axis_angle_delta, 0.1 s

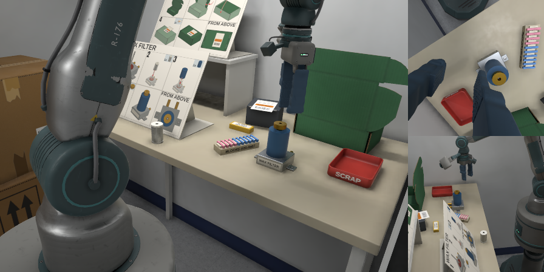R 509 -140 201, -2 -1 -100, 74 68 -2, 47. Camera -201 -416 432, 74 54 -41, 60 -80 3

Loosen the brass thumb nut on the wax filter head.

position: 5.4 2.5 -0.4; rotation: 0.00 -0.07 -1.00 8.2
